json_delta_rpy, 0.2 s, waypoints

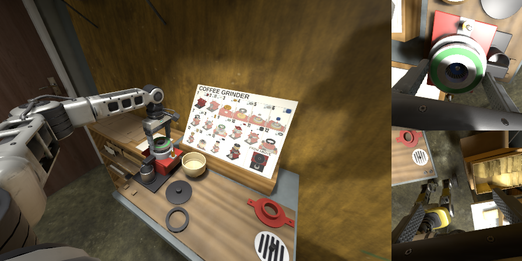R 302 -278 541, 0 0 -100, 0 -100 0, 110. L 476 433 168, 0 0 -100, -100 4 0, 86. Base. Camera 117 45 549, 72 43 -54, 51 -86 0

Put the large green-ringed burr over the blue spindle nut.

{"right": {"position": {"x": -1.3, "y": -1.0, "z": 0.5}}, "left": {"position": {"x": 0.0, "y": 0.1, "z": -4.0}, "rotation": {"roll": 0.1, "pitch": 0.0, "yaw": -0.5}, "grip": 0.69}, "base": {"forward": -0.7, "left": 0.0, "turn_left": 0.0}}
